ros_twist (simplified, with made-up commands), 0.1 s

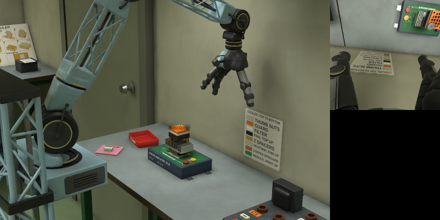R 730 -97 327, 0 0 -100, 0 100 0, 152, tips 0 -93 176, 30 123 158, 0 90 178, -30 123 158. Camera -611 -1433 896, 58 75 -32, 79 -61 0

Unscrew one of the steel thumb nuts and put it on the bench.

twist: {linear: {x: -0.010, y: 0.020, z: -0.006}, angular: {x: 0.00, y: 0.00, z: 0.00}}
gripper: {position: 0.152}
thumb: {thumb_x: 0.000, thumb_y: 0.017, thumb_z: -0.001}
index: {index_x: 0.000, index_y: 0.000, index_z: 0.000}
middle: {middle_x: 0.000, middle_y: -0.015, middle_z: 0.000}
ring: {ring_x: 0.000, ring_y: 0.000, ring_z: 0.000}
